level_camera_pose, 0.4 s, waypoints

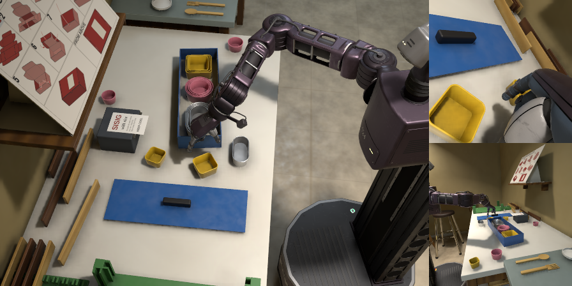R -31 1118 846, 0 100 0, -92 0 -38, 55, tips 12 -7 104, 13 85 105, 5 36 62, -8 34 56, -18 33 50. Base. Camera 1196, 0 79 61, 100 0 0
R492779461500600500408500462055t500500500i500500500m500500500r500500500l500500500 B500500500

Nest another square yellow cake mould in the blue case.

R493784453499600500411500454055t500501499
